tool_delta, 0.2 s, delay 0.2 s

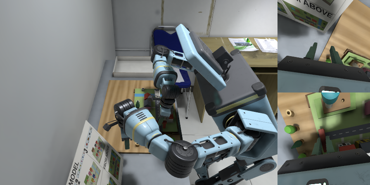R 105 873 897, -21 98 0, 3 1 100, 15. L -65 830 716, 0 100 0, -15 0 99, 43. Base. Camera 952, -1 60 80, 100 1 0

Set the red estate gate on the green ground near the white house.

R497501511500500500495 L500500500 B500500500
